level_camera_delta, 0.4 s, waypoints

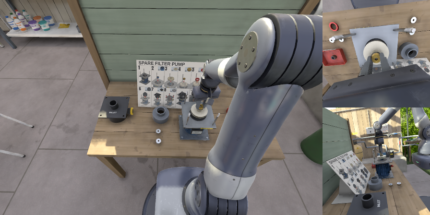R 195 579 429, -1 100 -1, -98 -1 -18, 23. Base. Camera 799, 0 81 59, 100 0 0

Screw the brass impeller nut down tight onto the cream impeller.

R500500501500477500511 B500500500
